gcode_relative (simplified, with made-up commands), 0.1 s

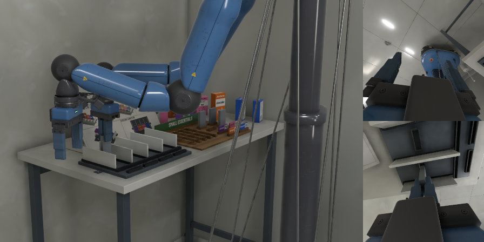R 549 -66 96, 0 -1 -100, -91 40 -1, 11. L 494 328 175, 0 0 -100, 0 -100 0, 94. Base. Camera -177 1686 640, 24 -94 -25, -97 -25 0

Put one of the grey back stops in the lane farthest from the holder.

T1 G91 G1 X0.1 Y-0.1 Z-5.1 A0.0 B0.0 C0.0 S5.9
